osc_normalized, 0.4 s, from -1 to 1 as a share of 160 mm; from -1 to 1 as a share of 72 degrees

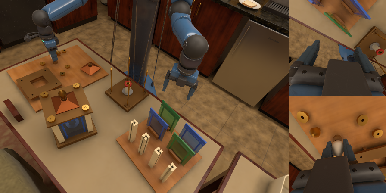R 420 -330 57, 0 0 -100, 55 84 0, 30. L 500 377 221, 0 0 -100, 0 -100 0, 94. Base. Camera 1026 358 765, -62 -13 -77, -36 93 13

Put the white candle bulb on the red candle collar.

[-0.074, 0.354, 0.254, -0.002, -0.002, 0.097, 1.00, 0.000, 0.000, 0.000, 0.000, 0.000, 0.000, -1.00, 0.000, 0.000, 0.000]
